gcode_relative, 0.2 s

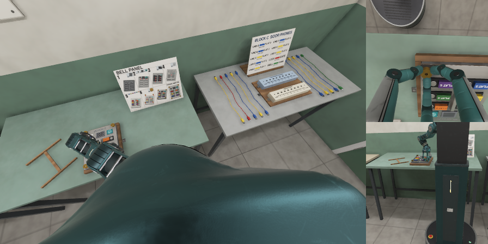R 397 310 910, 1 0 -100, 44 90 0, 17, tips 0 -18 151, 14 8 151, -13 8 151. Base. Head -17 62. Camera 93 -18 1706, 45 -14 -88, -30 -96 0

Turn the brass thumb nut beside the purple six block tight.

G91 G1 X-0.3 Y0.1 Z0.0 A0.0 B0.1 C-24.3 S22.1
M100 (index) 0.7 -1.1 0.7
M100 (middle) -1.1 0.1 -0.9
